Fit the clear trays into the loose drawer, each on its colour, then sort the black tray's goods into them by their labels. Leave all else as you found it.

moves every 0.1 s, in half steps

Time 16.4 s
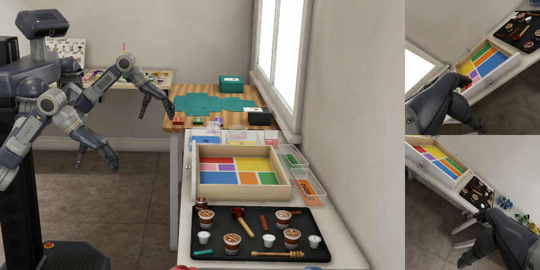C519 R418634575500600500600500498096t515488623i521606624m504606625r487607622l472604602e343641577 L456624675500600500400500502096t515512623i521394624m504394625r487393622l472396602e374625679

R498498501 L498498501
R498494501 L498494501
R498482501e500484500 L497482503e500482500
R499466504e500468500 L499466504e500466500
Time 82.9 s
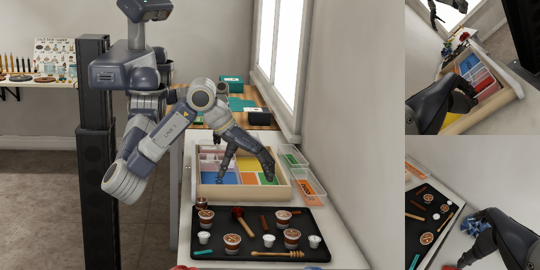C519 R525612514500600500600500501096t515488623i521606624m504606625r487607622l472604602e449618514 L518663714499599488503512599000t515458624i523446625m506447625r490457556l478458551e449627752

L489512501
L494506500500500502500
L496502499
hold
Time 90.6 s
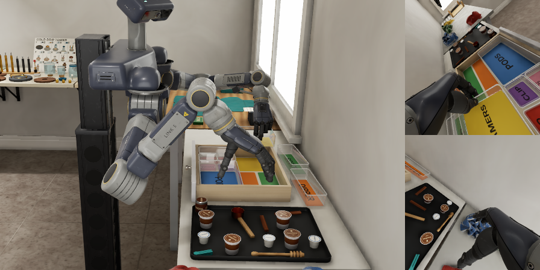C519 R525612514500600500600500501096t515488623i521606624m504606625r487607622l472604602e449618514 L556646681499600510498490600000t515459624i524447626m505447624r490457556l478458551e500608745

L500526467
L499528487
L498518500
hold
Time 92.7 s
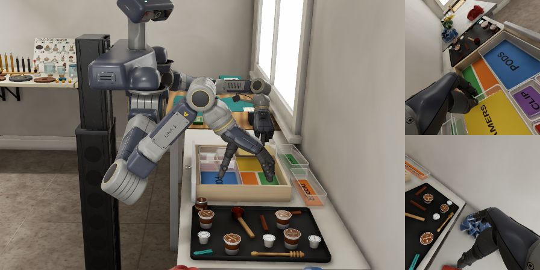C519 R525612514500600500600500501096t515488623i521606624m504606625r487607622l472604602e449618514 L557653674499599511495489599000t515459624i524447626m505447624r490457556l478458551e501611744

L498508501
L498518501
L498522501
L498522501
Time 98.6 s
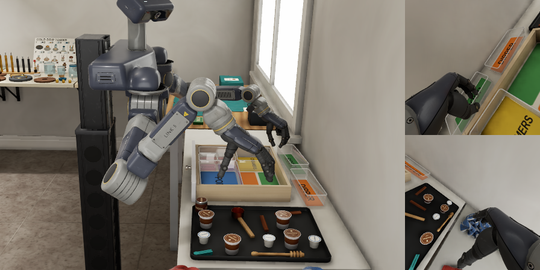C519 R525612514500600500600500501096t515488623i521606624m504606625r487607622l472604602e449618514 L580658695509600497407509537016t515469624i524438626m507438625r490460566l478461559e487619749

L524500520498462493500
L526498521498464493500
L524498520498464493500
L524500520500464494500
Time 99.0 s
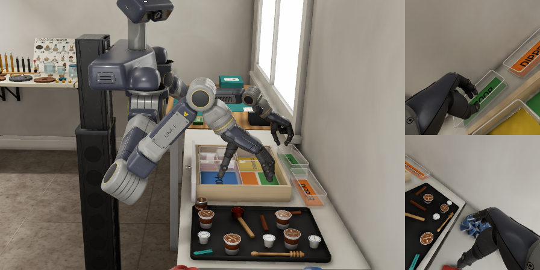C519 R525612514500600500600500501096t515488623i521606624m504606625r487607622l472604602e449618514 L587658699514599498401514509016t515469624i524438626m507438625r490460566l478461559e488623746

L521506516500468494500
L514518512499478496500e510512486
L506520508500488498500e504508491
L501512504500494498500e501506494
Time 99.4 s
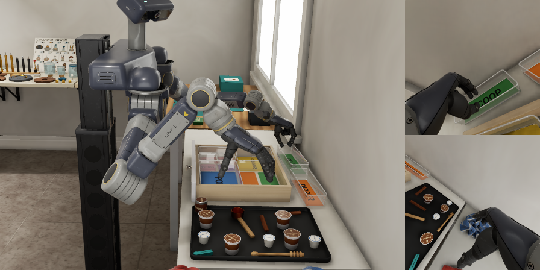C519 R525612514500600500600500501096t515488623i521606624m504606625r487607622l472604602e449618514 L590660702517599501402517492016t515469624i524438626m507438625r490460566l478461559e490626743

hold
hold
hold
hold
L498514501
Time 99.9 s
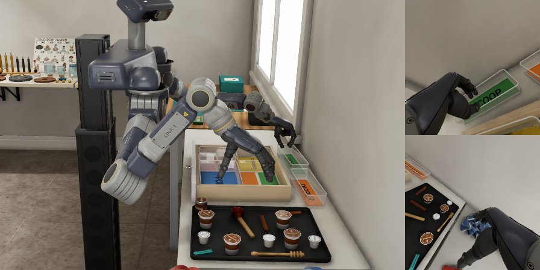C519 R525612514500600500600500501096t515488623i521606624m504606625r487607622l472604602e449618514 L590661702517598501402518491016t515469624i524438626m507438625r490460566l478461559e490626743

L496528501
L496536501
L498538500t500499500i500501500
L498536501
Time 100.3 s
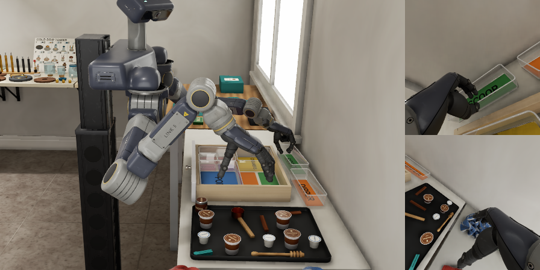C519 R525612514500600500600500501096t515488623i521606624m504606625r487607622l472604602e449618514 L590669702517598501402518491015t515468624i524438626m507438625r490460566l478461559e488630741

L498530501
L498516501
hold
hold
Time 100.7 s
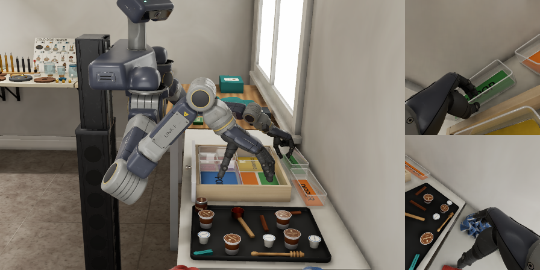C519 R525612514500600500600500501096t515488623i521606624m504606625r487607622l472604602e449618514 L590673702517598501402518491014t515468624i524439626m507438625r490460566l478461559e487632740

Lt500496500i500505500m500505500
Lt500495500i500506500
Li500506500m500506500
Lt500496500i500506500m500506500
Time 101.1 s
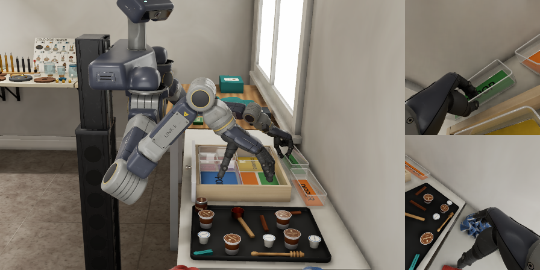C519 R525612514500600500600500501096t515488623i521606624m504606625r487607622l472604602e449618514 L590673702517598501402518491004t515463624i524445626m507444626r490460566l478461559e487632740

Lt500495500i499505500m500506500
Lt500495500
Lt501485494i498508496m499507496r500500499l501500499
Lt504470485i496516492m498514491r500500497l501500498
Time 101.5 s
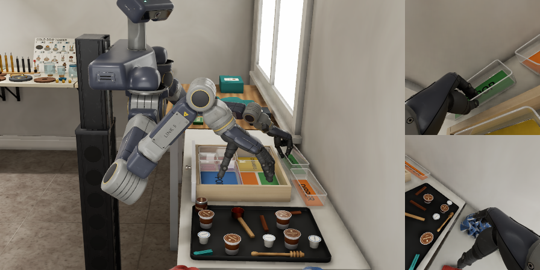C519 R525612514500600500600500501096t515488623i521606624m504606625r487607622l472604602e449618514 L590673702517598501402518491000t515461625i524448626m507448626r490460565l479461559e487632740

Lt506460475i494521488m498519486l501500497
Li493520490m497518488r500500497
Lt506461476i492520490m496520487r500500497l500500498
Lt507461477i493521490m497521487r500500497l500500498
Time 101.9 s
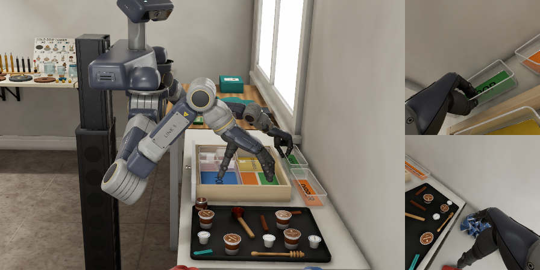C519 R525612514500600500600500501096t515488623i521606624m504606625r487607622l472604602e449618514 L590673702517598501402518491000t515459624i524449625m506447625r490460562l479460555e487632740

Lr500500497l500499498
L500496502e505492503
L500474500i493521489r500499497l500499498e508482508
L498448500e512476511
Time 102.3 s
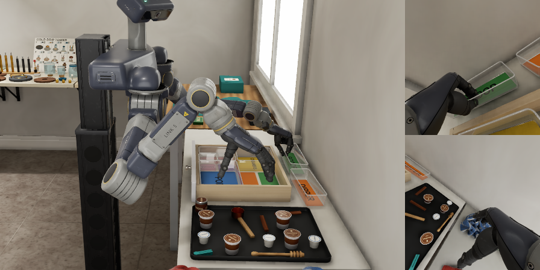C519 R525612514500600500600500501096t515488623i521606624m504606625r487607622l472604602e449618514 L590669702517598501402517491000t515460624i524449626m507447625r491459558l479459553e488630741

L490420489e517468513
L481406477r499499499l500499498e522464512
L467416452e524472504
L452442430e525486492
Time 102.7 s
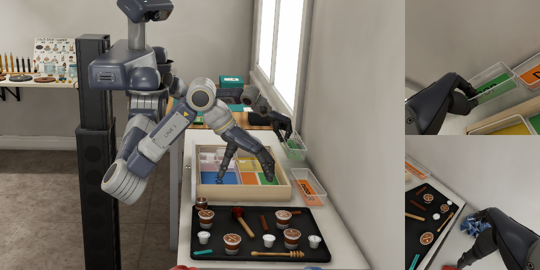C519 R525612514500600500600500501096t515488623i521606624m504606625r487607622l472604602e449618514 L585652694518598501402518491000t515460624i525449626m507447625r490459557l478458551e492624743

L445470416r500499499e527498482
L440488411500500502500e529506474
L437498408e533510467
L439500408e537510460
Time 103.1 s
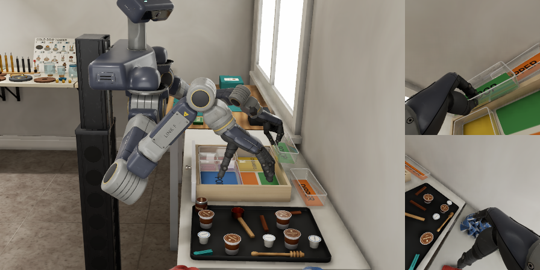C519 R525612514500600500600500501096t515488623i521606624m504606625r487607622l472604602e449618514 L572649674517599501402517491000t515460624i525449626m507447625r490458556l478458551e498625738

L439500408e543510453
L439498408500500502500e547508446
L440500413e546506440
L446502420500500502500e542506439
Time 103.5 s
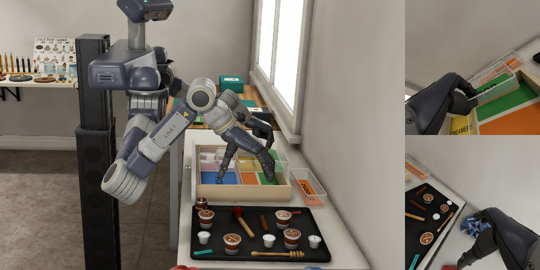C519 R525612514500600500600500501096t515488623i521606624m504606625r487607622l472604602e449618514 L559649654516599501402516491000t515460624i525449626m507447625r490458556l478458551e508626727

L460514445
L479524470
L490518489
L496506499
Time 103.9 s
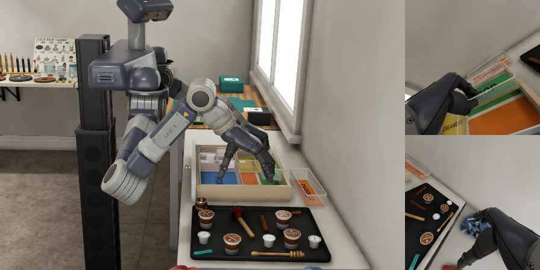C519 R525612514500600500600500501096t515488623i521606624m504606625r487607622l472604602e449618514 L555653648516599501402516490000t515460624i525449626m507447625r490458556l478458551e511629720

hold
hold
hold
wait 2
L497504503497500495500
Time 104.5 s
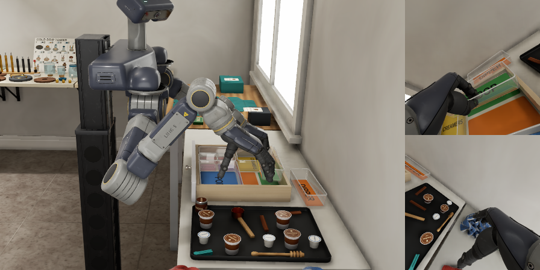C519 R525612514500600500600500501096t515488623i521606624m504606625r487607622l472604602e449618514 L555653648515599501402515491000t515460624i525449626m507447625r490458556l478458551e511629720

L495510503494500492500t508461477i493521489r500499500
L495520503
L497526503
L498530501
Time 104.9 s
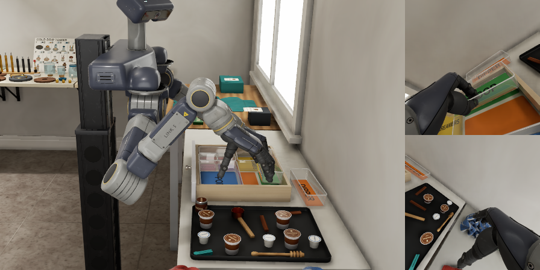C519 R525612514500600500600500501096t515488623i521606624m504606625r487607622l472604602e449618514 L554658648518598498402518490000t515460624i524449626m507447625r490457556l478458551e507632722

L500528502e493506504
L498516501
L498504501
hold
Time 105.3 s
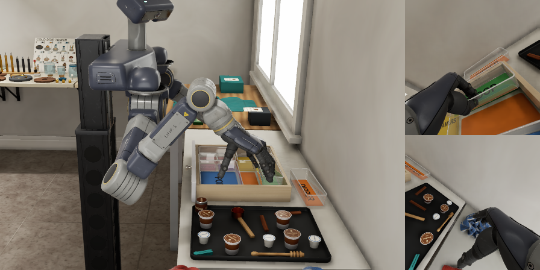C519 R525612514500600500600500501096t515488623i521606624m504606625r487607622l472604602e449618514 L554662648519598498402518490000t515460624i524449626m507447625r490457556l478458551e506633722

hold
hold
L506510501
L514522501498502500500
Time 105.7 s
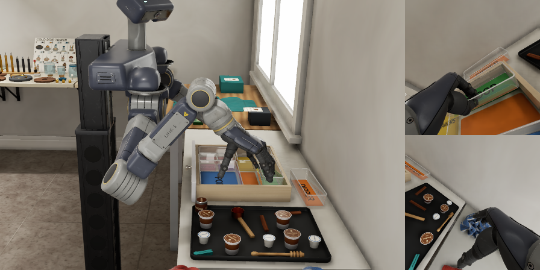C519 R525612514500600500600500501096t515488623i521606624m504606625r487607622l472604602e449618514 L555663647519598498402518490000t515460624i524449626m507447625r490457556l478458551e506633722

L516526502
L514526503500502500500
L508526502
L502522500
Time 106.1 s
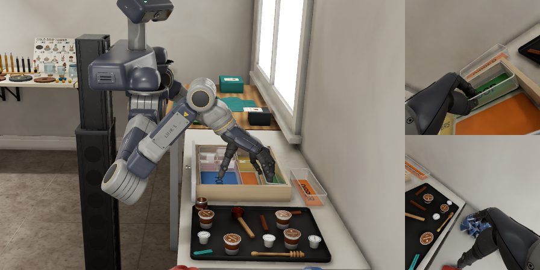C519 R525612514500600500600500501096t515488623i521606624m504606625r487607622l472604602e449618514 L558669648518598498402518492000t515460624i524449626m507448625r490457556l478458551e504635723

L500512500
L500504502
hold
hold
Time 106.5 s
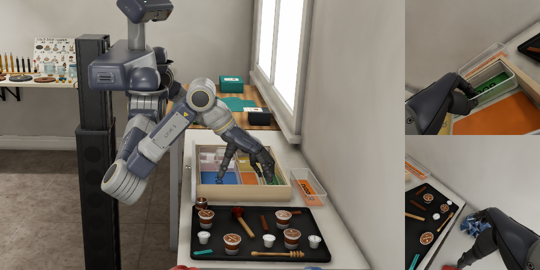C519 R525612514500600500600500501096t515488623i521606624m504606625r487607622l472604602e449618514 L558671647518598498402518492000t515460624i524449626m507448625r490457556l478458551e503636723

hold
Lt504479491i497511495m498511494
Lt500501500i500501500m500501500
Lt500501500i500498500m501499500
Lt500502500i500497500m501497500
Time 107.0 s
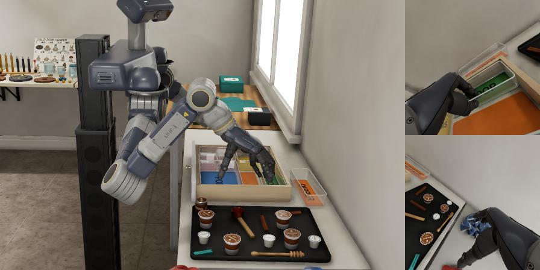C519 R525612514500600500600500501096t515488623i521606624m504606625r487607622l472604602e449618514 L558671647518598498402518492000t514463624i524448626m507447626r490457556l478458551e503636723

Lt500502499i500496499m500496499
Lt501506500i501488500m500492500r500501502l500501501
Lt501506500i500489499r500500504l501503503
Lt500503500i500493499m500496500r500501504l501502505
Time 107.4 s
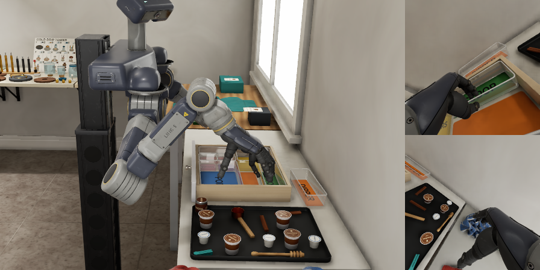C519 R525612514500600500600500501096t515488623i521606624m504606625r487607622l472604602e449618514 L558671647518598498402518492014t515468624i524439626m507439625r490458558l478460552e503636723

Li499499500m499499500
Lt500499500r500503504l500500502
Lr500501505l500500502
Lr500501504
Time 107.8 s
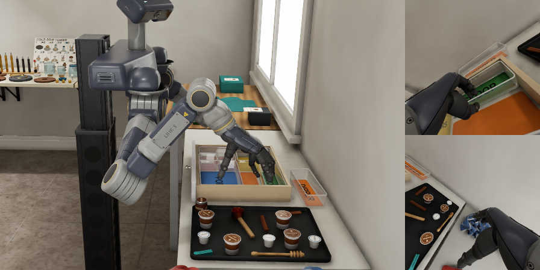C519 R525612514500600500600500501096t515488623i521606624m504606625r487607622l472604602e449618514 L558671647518598498402518492015t515468624i523438626m506438625r490460564l479461556e503636723

Ll500500502
Lr500500501l500500502
hold
L498488501l501500501e506490501
L498468501e512484501
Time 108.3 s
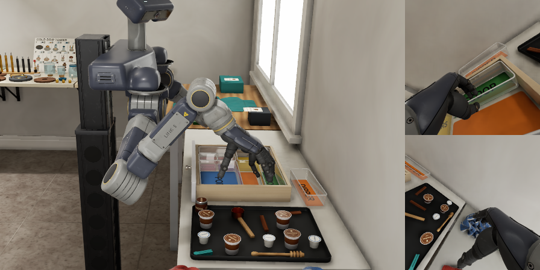C519 R525612514500600500600500501096t515488623i521606624m504606625r487607622l472604602e449618514 L558670647518598498402518492015t515468624i523438626m506438625r490460566l479461559e503635723

L502444500l500500501e521480497
L507424498e531472491
L530430489t500501500m500499500e540466481
L562460476502502500500e545466468
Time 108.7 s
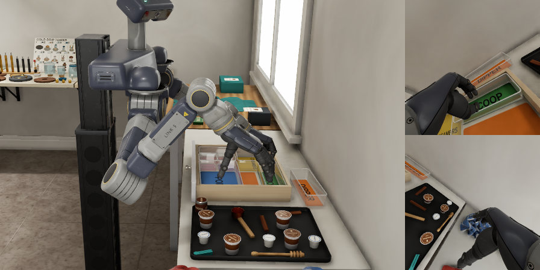C519 R525612514500600500600500501096t515488623i521606624m504606625r487607622l472604602e449618514 L561656646518598498402518492015t515468624i523438626m506438625r490460566l478461560e510629721

L583484467e544470457
L589494465502502499500e539472452
L589500465502502499500e536472449
L589506467502502499500e532474448
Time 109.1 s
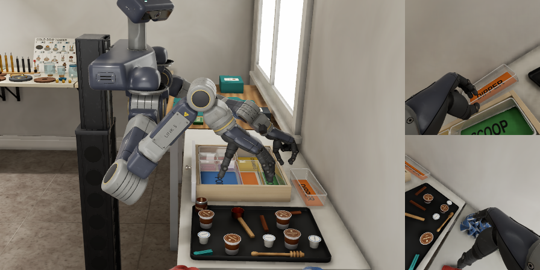C519 R525612514500600500600500501096t515488623i521606624m504606625r487607622l472604602e449618514 L581654638518598500402518494016t515469624i523438626m506437625r490460566l478461560e519622710

L571516473
L541530486
L516532496500500498500
L502518500
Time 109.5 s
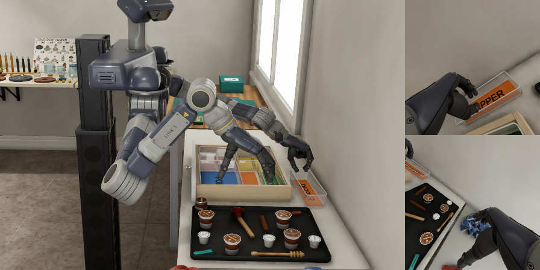C519 R525612514500600500600500501096t515488623i521606624m504606625r487607622l472604602e449618514 L591659634518598501402518494016t515469624i523438626m506437625r490460566l478461560e522621703

hold
hold
L500500502
hold
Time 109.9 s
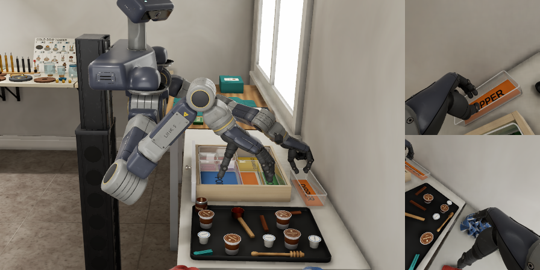C519 R525612514500600500600500501096t515488623i521606624m504606625r487607622l472604602e449618514 L592660634518598501402518494016t515469624i523438626m506437625r490460566l478461560e521622703

hold
hold
L493512502t500499500m500501500
L491528504
L493536504
